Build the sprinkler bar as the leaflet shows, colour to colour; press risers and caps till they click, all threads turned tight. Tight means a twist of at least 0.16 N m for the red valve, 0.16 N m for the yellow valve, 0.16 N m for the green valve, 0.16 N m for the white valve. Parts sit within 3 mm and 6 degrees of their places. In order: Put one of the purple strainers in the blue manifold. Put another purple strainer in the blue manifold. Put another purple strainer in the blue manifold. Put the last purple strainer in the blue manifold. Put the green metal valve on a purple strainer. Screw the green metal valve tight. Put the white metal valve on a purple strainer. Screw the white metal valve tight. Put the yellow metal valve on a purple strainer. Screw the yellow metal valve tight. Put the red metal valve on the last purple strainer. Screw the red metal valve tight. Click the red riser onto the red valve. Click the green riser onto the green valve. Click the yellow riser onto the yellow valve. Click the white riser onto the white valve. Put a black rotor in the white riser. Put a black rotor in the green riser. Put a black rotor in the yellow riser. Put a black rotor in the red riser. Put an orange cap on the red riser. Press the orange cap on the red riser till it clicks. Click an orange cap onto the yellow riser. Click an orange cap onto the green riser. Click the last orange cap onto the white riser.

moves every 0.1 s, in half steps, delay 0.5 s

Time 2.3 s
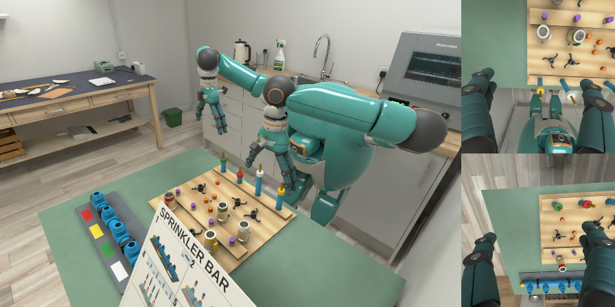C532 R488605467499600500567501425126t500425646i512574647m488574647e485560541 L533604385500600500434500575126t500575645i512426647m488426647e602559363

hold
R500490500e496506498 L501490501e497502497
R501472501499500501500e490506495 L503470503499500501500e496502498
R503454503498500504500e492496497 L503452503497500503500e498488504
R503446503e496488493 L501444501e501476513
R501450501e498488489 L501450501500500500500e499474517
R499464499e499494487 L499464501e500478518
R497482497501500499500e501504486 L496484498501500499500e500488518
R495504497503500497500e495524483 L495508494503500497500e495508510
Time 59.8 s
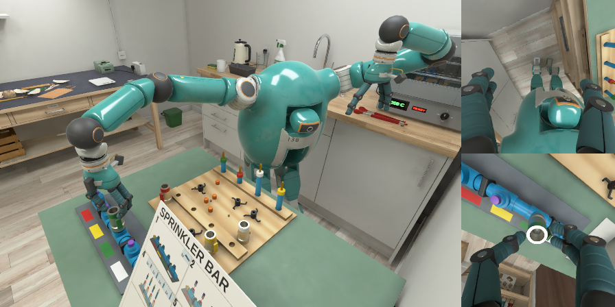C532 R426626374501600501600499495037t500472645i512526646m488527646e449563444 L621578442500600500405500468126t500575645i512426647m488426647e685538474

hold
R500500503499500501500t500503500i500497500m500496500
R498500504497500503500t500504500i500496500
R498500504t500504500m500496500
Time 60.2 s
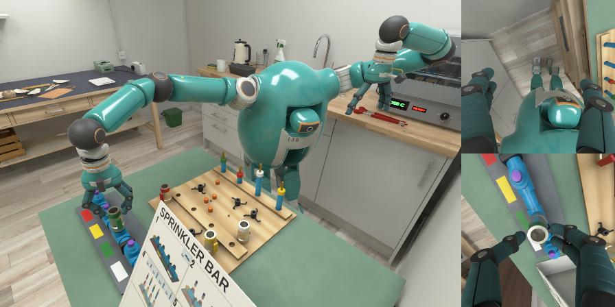C532 R426626374501600501592499539037t500472645i512526646m488527646e449563444 L621578442500600500405500468126t500575645i512426647m488426647e685538474

Rt500504500i500496500m500496500
R500500500t500504500i500496500m500496500
R500500500500506500500t500499500m500496500
R500500500500530500500t500501500i500501500m500499500
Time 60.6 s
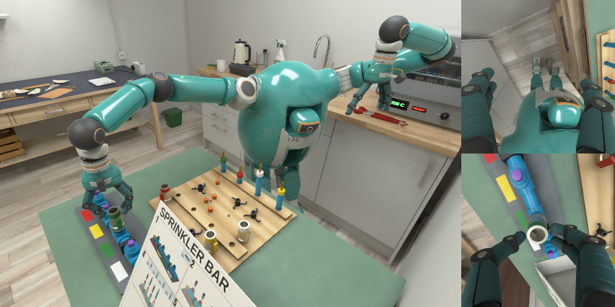C532 R426627374500600501592500539034t500474645i512525646m488525646e448562446 L621578442500600500405500468126t500575645i512426647m488426647e685538474

R500500500500558500500t500509497i500495499m500494498
R500500500500582500500t500517494i500491497m500490496
R500500500500598500500t500510497i500495499m500495498
R500500500500604500500t500510497i500494498m500493498
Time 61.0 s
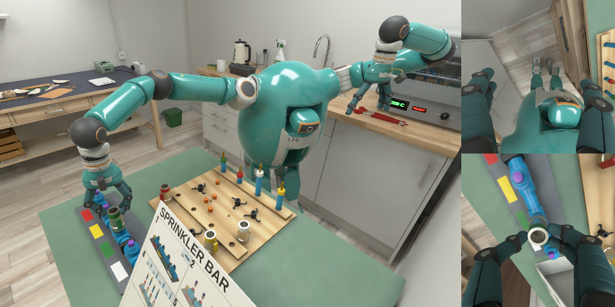C532 R426627375500600500592500538026t500477645i512520646m488521646e448561446 L621578442500600500405500468126t500575645i512426647m488426647e685538474

R500500500500606500500t500512496i500492498m500491498
R500500500500608500500t500513495i500491497m500490497
R500500500500608500500t500514495i500490497m500489497
R500500500501606499500
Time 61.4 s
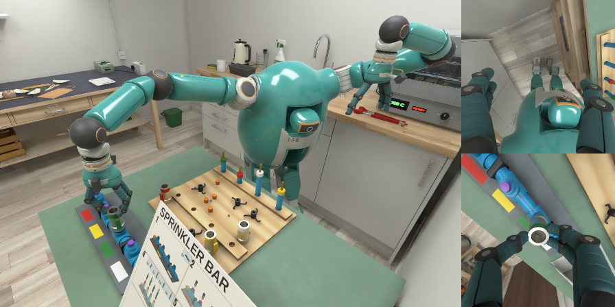C532 R426627375499600500600501490023t500479645i512519646m488519646e448562446 L621578442500600500405500468126t500575645i512426647m488426647e685538474

R500500500501606499500
R499500499500606500500
R499500499500606500500
R499500501500606500500t500516494m500489496
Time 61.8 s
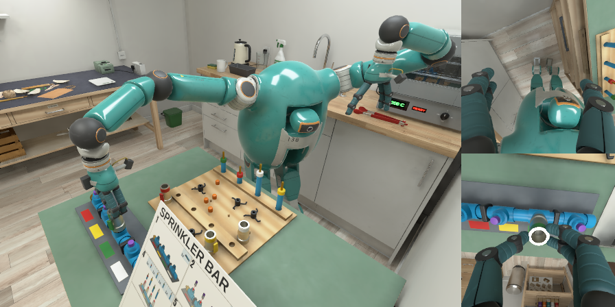C532 R426627375500600501562501421023t500479645i512519646m488519646e448562446 L621578442500600500405500468126t500575645i512426647m488426647e685538474

R499500501500606500500t500518493i500488496m500487496
R497500500500608500500t500515494i500490496m500489496
R497500500500608500500t500517494i500488496m500487496e501494499
R499500501500608500500t500520492i500487495m500486495
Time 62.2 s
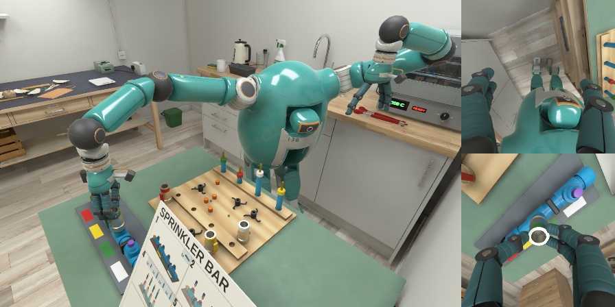C532 R426627375501600501486501401023t500479645i512519646m488519646e448562445 L621578442500600500405500468126t500575645i512426647m488426647e685538474

R499500501500606500500t500521492i500486495m500485495
R497500503500606500500t500518493i500488496m500487495
R497500503500606500500t500519492i500487495m500486495
R499500501500608500500t500520491i500486495
